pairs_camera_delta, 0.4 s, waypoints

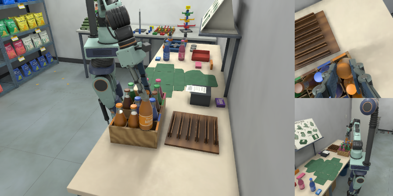R -7 -24 794, 32 87 36, -40 47 -78, 26. Base. Camera 655, 0 -86 -52

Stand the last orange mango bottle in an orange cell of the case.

position x=-1 y=+58 z=+35 rotation rx=+0.2 ry=-0.3 rz=+0.5 grip=-13 | base forward=+0 left=+0 turn_left=+0.0
